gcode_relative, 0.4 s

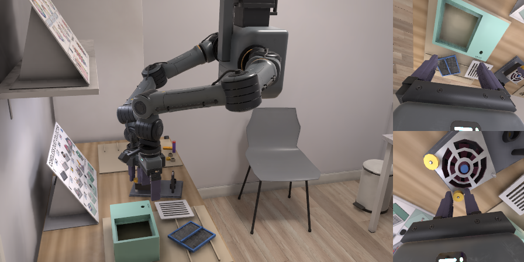R 472 26 892, 0 1 -100, -78 63 0, 30. L 455 370 1038, 0 0 -100, 17 -98 0, 94. Base. Camera 582 1425 1653, -24 -90 -36, -97 24 2

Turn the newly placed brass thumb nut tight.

T1 G91 G1 X-0.3 Y0.0 Z-0.1 A-0.5 B-0.1 C47.9 S29.5
